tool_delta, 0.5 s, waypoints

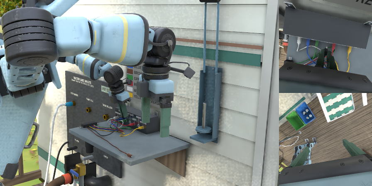R 42 282 884, 0 100 0, 36 0 -93, 110. L -67 490 1698, 23 96 19, 60 1 -80, 10. Base. Camera 568, 0 22 98, 100 -1 0

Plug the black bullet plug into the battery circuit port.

R500500500 L496497535501500496490 B500500500
